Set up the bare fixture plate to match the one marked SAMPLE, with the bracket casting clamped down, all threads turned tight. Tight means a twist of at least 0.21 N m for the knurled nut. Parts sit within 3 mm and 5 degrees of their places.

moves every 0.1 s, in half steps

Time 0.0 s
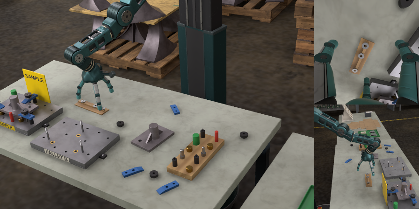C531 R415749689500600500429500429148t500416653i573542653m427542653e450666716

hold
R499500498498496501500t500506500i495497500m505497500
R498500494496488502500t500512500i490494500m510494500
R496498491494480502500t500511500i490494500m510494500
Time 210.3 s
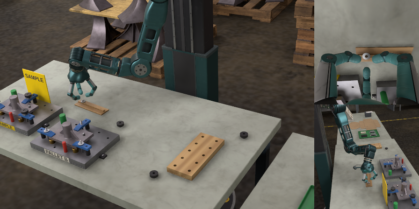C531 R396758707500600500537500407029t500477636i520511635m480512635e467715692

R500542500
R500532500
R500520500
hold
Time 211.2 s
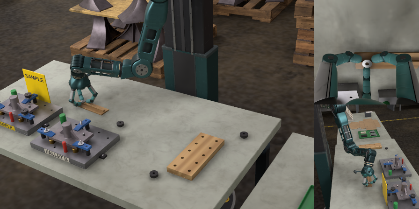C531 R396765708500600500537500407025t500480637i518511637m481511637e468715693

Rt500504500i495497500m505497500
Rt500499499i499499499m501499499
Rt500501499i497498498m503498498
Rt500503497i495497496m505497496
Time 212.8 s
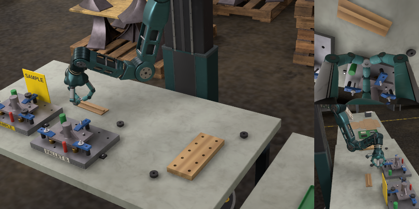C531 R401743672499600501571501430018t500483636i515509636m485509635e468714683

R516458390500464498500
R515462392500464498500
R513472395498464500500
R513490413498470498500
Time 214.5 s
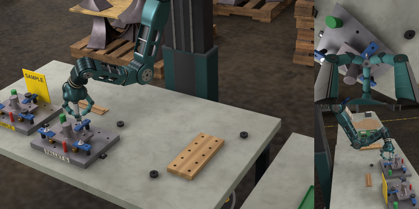C531 R405743642500600500591500458018t500483636i515509636m485509636e467712673

R502534500
R500530500
R500526500
R500520500
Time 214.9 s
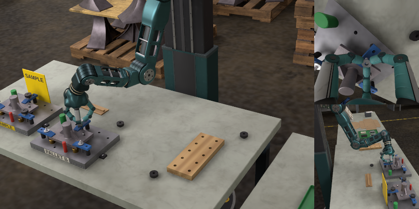C531 R405750642500600500591500459018t500483636i515509636m485509636e469713674

R500514500
hold
R500502500
Rt500503498i496497498m503497499
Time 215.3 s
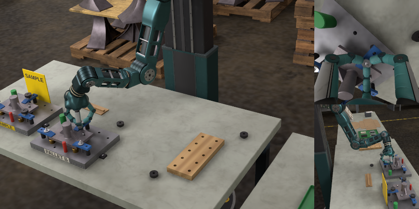C531 R405751642500600500591500458018t500483636i515509635m485509635e469713674

hold
Rt500502499i497497498m502498499
Rt500501500i499499500m501499500
Rt500499500i501500500m499500500
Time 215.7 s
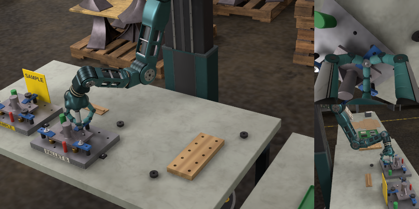C531 R405751642500600500591500458018t500483636i515509636m485509636e469713674

Rt500498500i501501500m499501500
Rt500498500i502501500m498501500
Rt500497500i502501500m497501500
Rt500494500i506503500m494503500
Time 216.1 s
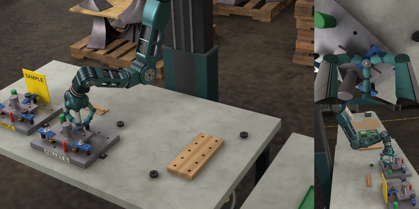C531 R405751642500600500591500458023t500480636i517510635m483510635e469713674

Ri507504501m493504501
Rt500496500i507504501m493504501
Ri506503501
Ri505503501
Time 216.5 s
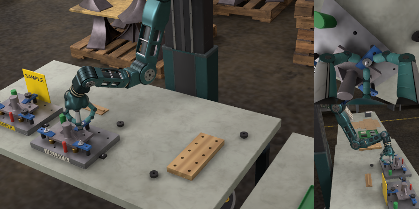C531 R405751642500600500591500458036t500475636i523513635m476514636e469713674

R500500500i503502502m500500501
R500498500m502499500
R500486500m502499500
R500474500
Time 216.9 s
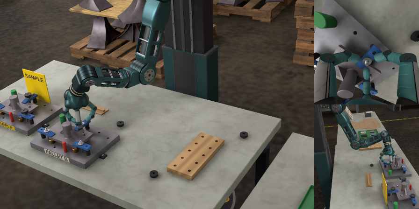C531 R405750642500600500591500459037t500474636i525515637m477513636e469713674

R500466500i498499500
R500466500i497498499
R500472500
R500482500
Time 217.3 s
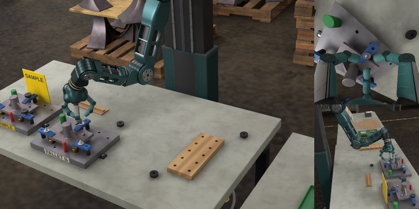C531 R405744642500600500591500458035t500474636i523513636m477513636e468712673

R500490500
hold
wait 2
Rt500498503i502501503m498501503
Rt500487510i512507511m488507511
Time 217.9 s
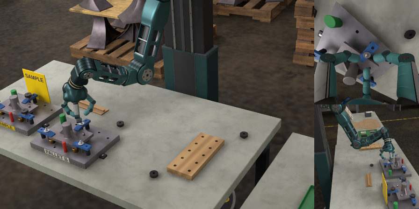C531 R405743642500600500591500458038t500473638i524514638m476514638e467712672

Rt500466517i530518517m470518517
Rt500452514i541524514m459524514
Rt500457506i537522505m463522505
Rt500474499
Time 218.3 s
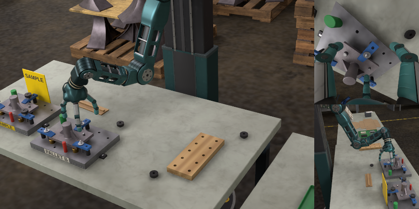C531 R405743642500600500591500458137t500423654i566538654m434538654e467712672

Rt500488498i511506498m489506498
hold
hold
hold
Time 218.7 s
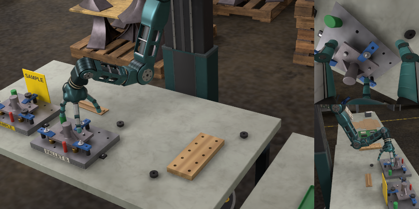C531 R405743642500600500591500458148t500415652i573542653m427542653e467712672

R502478500t500511500i495497500m505497500
R508458498500496500500t500513500i490494500m510494500
R532452497500488500500t500511500m510494500
R560464495500476500500t500507499i491495499m509495499
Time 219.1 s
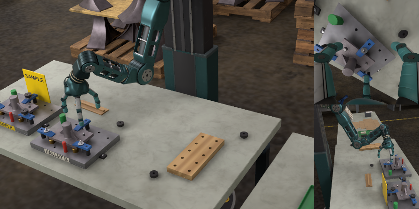C531 R409735641500600500593500464128t500428653i563537653m437536653e467712672

R584480491500468500500t500505500i491495500m509495500
R594494491500464500500t500505500i490495500m509495500
R599502492500464498500t500505500i490494500m510494500
R601506492500462498500t500507500i490494500m510494500
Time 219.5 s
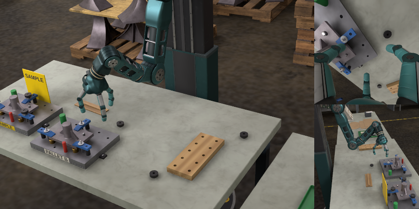C531 R428734639499600500599501488107t500435652i552530653m448530653e478716677

R602508489500462498500t500508500i490494500m510494500
R604508489502462498500t500508500i490494500m510494500
R604506489500462498500t500508500i490494500m510494500
R608506488500462498500t500508500i490494500m510494500
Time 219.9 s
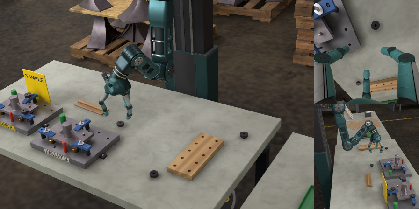C531 R450735637499600500599501516082t500445652i540523653m460523653e489718685

R610506489500462498500t500508500i489494500m511494500
R612508489500462498500t500510500i489494500m511494500
R614508488500464498500t500512500i490494500m510494500
R614508487500464498500t500512500i495497500m505497500
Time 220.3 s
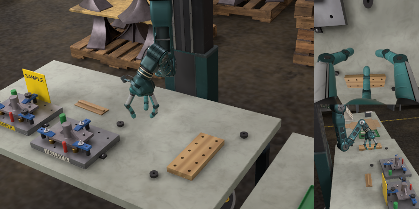C531 R473737635499600500591501541055t500458653i528516653m472516653e492719694

R614506487500466498500t500512500i496498500m504498500
R614508488501468496500t500502500i498499499m502499499
R614508488501468496500t500503499i493496498m507496498
R614508487500470498500t500502500i499500500m501500500
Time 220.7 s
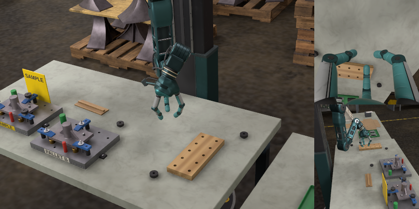C531 R496738632499600501579500562043t500464652i524514652m476514652e492719694

R616506486500470498500t500505500
R616506486500472498500
R616506486501474496500t500501500i499500500m501500500
R616508486501474496500t500502500i501500500m499501500
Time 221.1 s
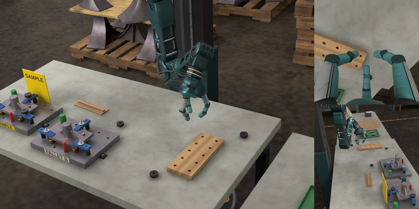C531 R519739629499600500565500576042t500468652i525514652m475514652e497718687

R616506486500476498500
R616506486500476498500
R616506486500476498500
R616508486500478498500
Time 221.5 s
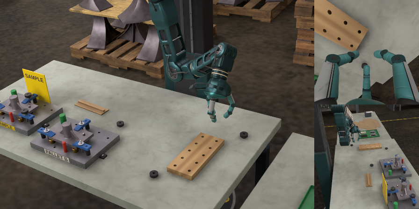C531 R543741627499600500551500586043t500470652i526515653m474515653e507716680

R612510487500480498500
R606516488502480498500
R584528491502484498500
R558536493500490498500
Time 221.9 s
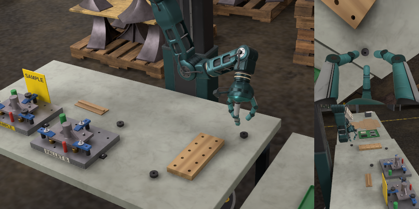C531 R562745625499600501540500592043t500470652i526515653m474515653e518713675

R528534498500494498500
R510526500
R500518500
R498512498
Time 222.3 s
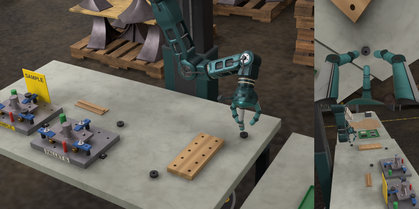C531 R564750625499600501538500592043t500470652i526515653m474515653e519712675

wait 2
R500500500
hold
R500502500
R500518500
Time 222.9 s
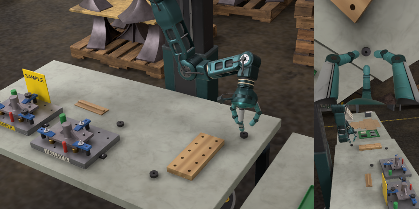C531 R564751624500600501538500592043t500470652i526515653m474515653e519712675

R498534498
R498544498
R500544500
R500536500
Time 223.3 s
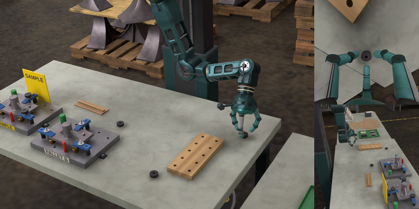C531 R564759624500600501538499592043t500470652i526515653m474515653e517713676

R500524500
R498512500
hold
hold
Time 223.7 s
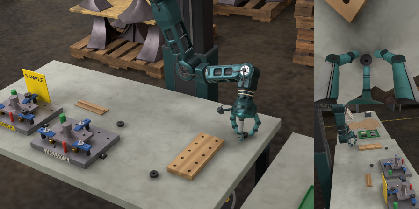C531 R564762624500600501538499592043t500470652i526515653m474515653e517713677

hold
Rt500505500i495497500m505497500
Rt500511500i490494500m510494500
Rt500502499i496498499m504498499
Rt500507497i491495496m509495496
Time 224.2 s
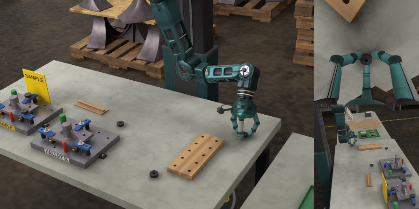C531 R564762624500600501538500592029t500477652i519511653m480512653e517713677

Rt500509495i488493493m513493493
Rt500508497i490494495m510494495
R498488500t500507498i492495496m509495496
R494468501
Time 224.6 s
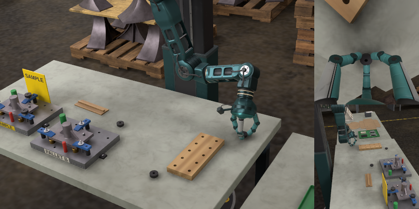C531 R564762624500600501538499592026t500477651i518510651m481511651e517713677

R478454501500504500500
R449452501500508500500
R420460502500512500500t500508497i490494496m511494495
R400470504500514500500t500510496i489493495m512493494
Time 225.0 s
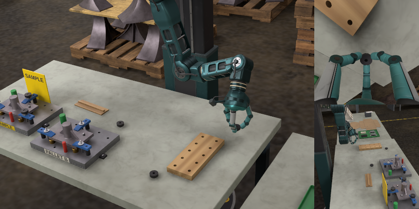C531 R555753624500600500543500590026t500478651i518510651m481511651e512715678

R388478505500514500500t500511496i487493494m514492494
R384482506500516500500m514492493
R382484504500516502500
R382484504500516502500
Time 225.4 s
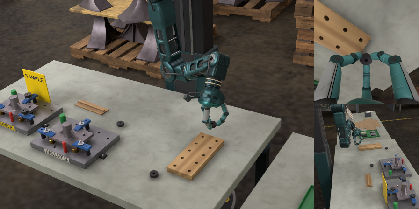C531 R531748626501600500552499585026t500478652i518510651m482511651e500718685

R382482504500516502500
R382482504500516502500
R382482504500516502500
R382484504500516502500
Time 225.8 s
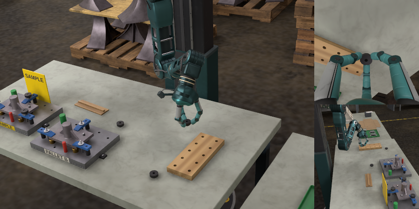C531 R507745627501600501562499579026t500478652i518510651m482511651e493719693

R384482504498516502500
R384482502498516502500
R382482502500518502500
R382484502500516502500
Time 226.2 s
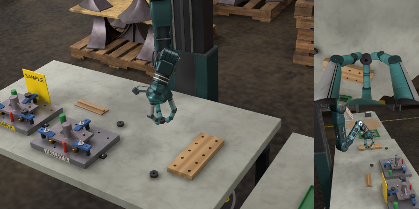C531 R483741628501600501571499571026t500478652i518510651m482511651e492718696

R382482502498516502500
R382482502498516502500
R382482502500516502500
R380482503500516502500
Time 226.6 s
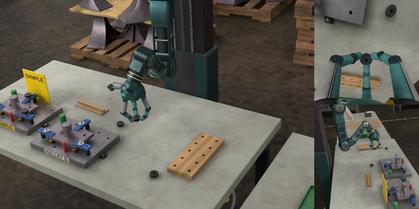C531 R459738629501600500578499562026t500478652i518510651m482511651e491718690

R380482503501516504500
R380482503501516504500
R382482502500518502500
R382482502500518502500
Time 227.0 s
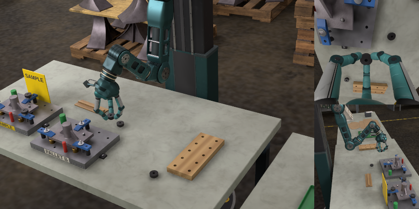C531 R435734631501600501585499553026t500478652i518510651m482511651e482717680

R382482502500516502500
R382482502498516502500
R382480502498516502500
R382480504500516502500
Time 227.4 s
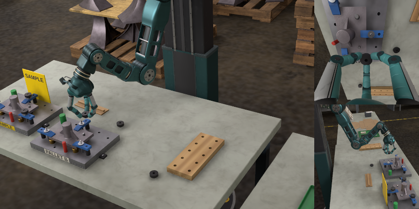C531 R410731632501600500591499542026t500478652i518510651m482511651e467712672

R382480504500516502500
R382482504500516502500t500511495m513493494
R386482503498516502500
R392482502498516502500
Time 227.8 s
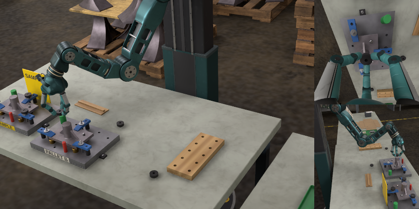C531 R386727633501600500595499532026t500478652i518510651m482511651e451703668

R410486502500512502500
R434488500500510502500
R461492501
R484496500
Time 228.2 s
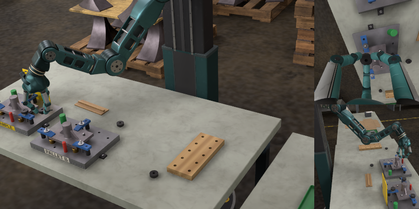C531 R372725634501600501597499525026t500478651i518510651m482511651e441696666

hold
hold
hold
hold
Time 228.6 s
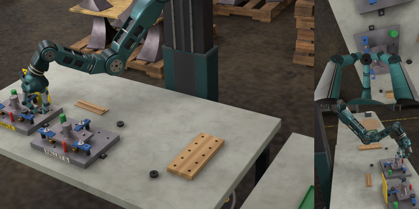C531 R371725634500600500597500525026t500478651i518510651m482511651e441696666

hold
R502510498e500510500
R502526500e500526500
R502540500e500540500
R500540500e498542500
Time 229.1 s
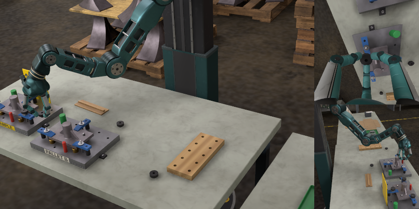C531 R371730633500600500597500525026t500478651i518510651m482511651e441700666

R498530500e498532498
R500514500e498516498
R500502500
hold
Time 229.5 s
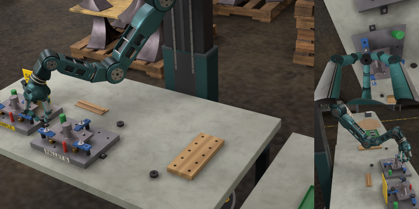C531 R371733633500600500597500525026t500478651i518510651m482511651e441705666

hold
hold
R502516500t500512494i487494494m514494493
R503530497500500502500i487494494m514494493
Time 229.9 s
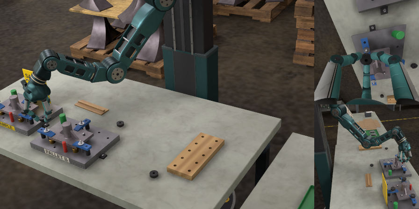C531 R371734633500600500597500525026t500478651i518510651m482511651e441705666

R504536499i487494495m514494494
R502532500t500511495i487494494m514494494
R500530500i487494494m514494494
R500526500i487494494m514494494
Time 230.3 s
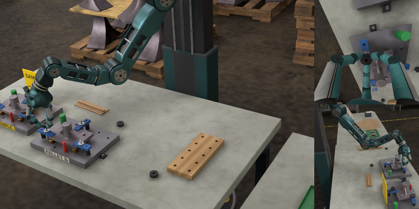C531 R372741633499600501597501525026t500478651i518510651m481511651e444707667

R500520500i487494494m514494494
R500514500i487494494m514494494
Ri487494493m514494493
Ri487494493m514494493
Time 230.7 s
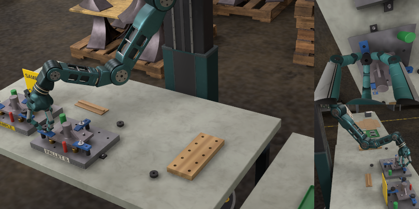C531 R372744633499600501597501525025t500478651i518510651m481511652e444708667

Ri487494494m514494493
Ri487494494m514494494
R500502500500504500500i487494494m514494494
R500502500500522500500i487494494m514494494
R500500500500546498500i487494494m514494493
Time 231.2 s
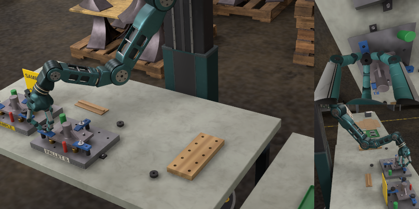C531 R372744633499600500598501519025t500478651i518510651m481511652e444708667

R500500500500580498500i487494494m514494493
R500500500500606498500i487494494m514494493
R500500500500618500500i487495494m514494493
R498500500500622500500i487495494m514494493
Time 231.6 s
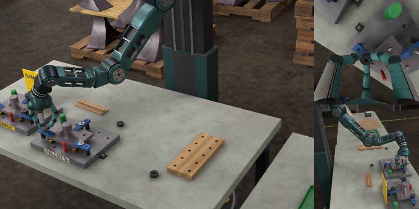C531 R372744633501600500589499454025t500478651i517510651m481511651e441702660

R498500500500622500500i487495494m514494493
R498500500502620500500i487495494m515494493
R498500500500606502500i487495494m515494493
R498500502498592502500i487495494m515494493
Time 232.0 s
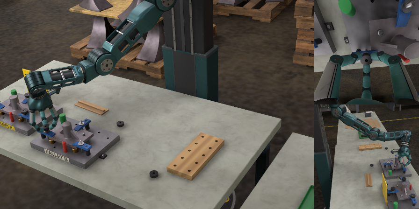C531 R372744633500600500526500404025t500479651i518510651m481511651e432687653

R498500502497582503500i487495494m515495493
R500500502495576505500i486495494m515495493
R501500504494566508500i486495494m515495493
R501500504495542505500i486495494m515495493
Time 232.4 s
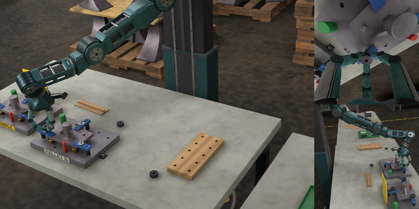C531 R372744633495600498474497404025t500479651i518510651m481511652e425675651

Ri486495494m515495493
R498500502i486495494m515495493
R498500502i486495494m516494493
Ri486495494m516495493
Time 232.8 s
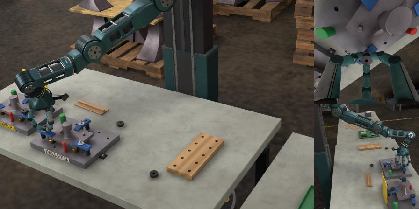C531 R372744633495600498466496406025t500479651i518510651m481511652e424673651

Rt500508497i489496496m512496495
R498500502500498500500t500503499i496499499m504499498
R498498502500492498500t500499500i501500500m499500500
R498498502501474496500t500498500
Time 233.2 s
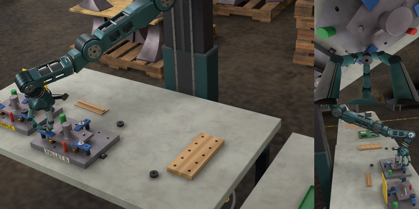C531 R372744633495600499468497405028t500479651i519511652m480512652e424672651

R498500500503454495500i501500500m499500500
R498502498503434495500i499500499
R500502498503420495500
R500502498502410498500t500501500m500500499
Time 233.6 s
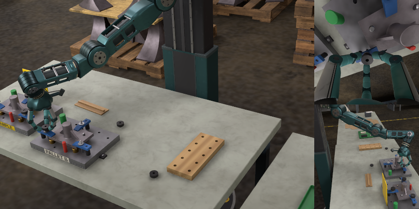C531 R372744633500600499509499400031t500477651i521512652m479512652e429681652

R500500498502398500500
R500500500500386500500i499499499
R500500502500380500500i498499499
R500500502500378500500
